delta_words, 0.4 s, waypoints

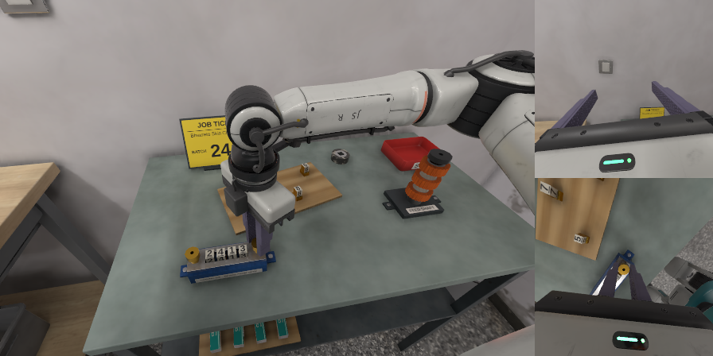R -18 387 253, 0 100 0, 61 0 -80, 25. L -386 -8 212, -2 7 100, 97 -22 3, 128. Base. Head -20 41. Camera 454, 0 66 75, 100 0 0

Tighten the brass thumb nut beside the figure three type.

R right 0 cw 15 open 10 L right 0 B500500500 E500500
